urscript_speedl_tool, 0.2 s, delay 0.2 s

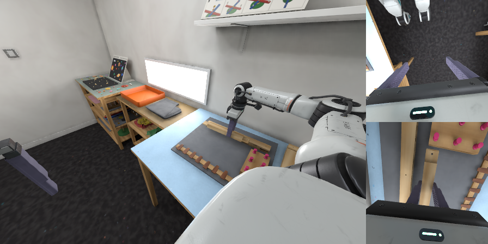R 276 459 547, 0 100 1, -62 1 -78, 34. L -331 265 84, 0 100 0, -71 0 -71, 128. Base. Head -45 35. Camera 1352, 0 57 82, 100 0 0

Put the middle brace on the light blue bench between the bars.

speedl(in_tool([0.266, 0.034, 0.006, 0.00, -0.01, -0.87]), a=5) # right
rq_move(255) # right
speedl(in_tool([0.000, 0.000, 0.000, 0.00, 0.00, 0.00]), a=5) # left
rq_move(0) # left
set_base([0.000, 0.000, 0.00])
set_head([0.00, 0.00])
